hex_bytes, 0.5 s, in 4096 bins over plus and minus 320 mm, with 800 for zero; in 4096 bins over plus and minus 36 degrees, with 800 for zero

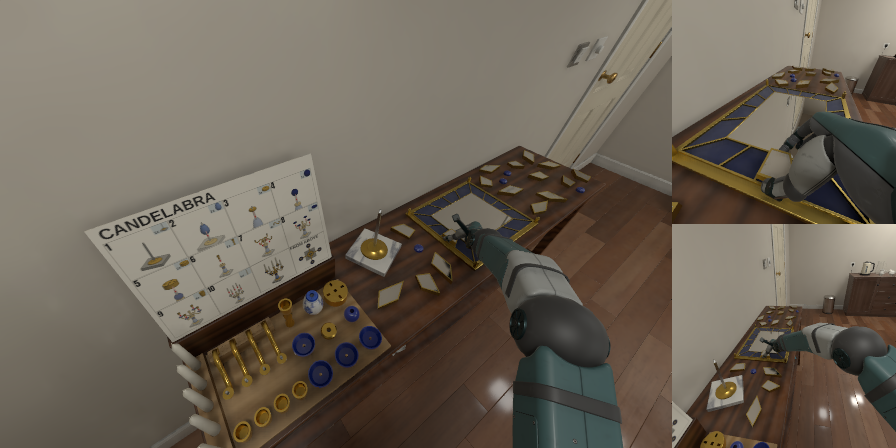R 400 686 618, -35 80 49, 84 3 55, 28, tips 16 15 124, 16 72 125, 6 45 63. Base. Head 57 46. Camera 1514, 0 72 70, 100 0 0

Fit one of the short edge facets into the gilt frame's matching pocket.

8027FF80480080080094C8007C48017FF8657FF8007FF827800800800800800
